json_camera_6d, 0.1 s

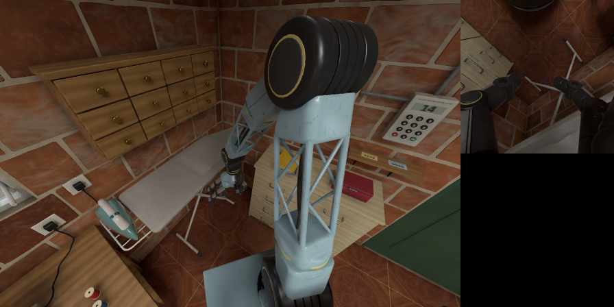R 11 216 842, 0 76 65, -98 11 -13, 49, tips 0 -37 176, 30 125 157, 0 35 178, -30 125 157. Base. Head -15 41. Camera 1675, 0 -76 -65
{"arm": {"position": [0.011, 0.216, 0.842], "rotation": [0.175, 0.642, -0.747, -0.985, 0.112, -0.135], "gripper": 0.049, "thumb": [0.000, -0.037, 0.176], "index": [0.030, 0.125, 0.157], "middle": [0.000, 0.035, 0.178], "ring": [-0.030, 0.125, 0.157]}, "base": [0.000, 0.000, 0.000], "head": [-0.268, 0.708]}

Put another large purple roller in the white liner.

{"arm": {"position": [0.010, 0.232, 0.856], "rotation": [0.175, 0.642, -0.746, -0.985, 0.111, -0.135], "gripper": 0.049, "thumb": [0.000, -0.038, 0.176], "index": [0.030, 0.125, 0.157], "middle": [0.000, 0.035, 0.178], "ring": [-0.030, 0.125, 0.156]}, "base": [0.000, 0.000, 0.000], "head": [-0.268, 0.708]}
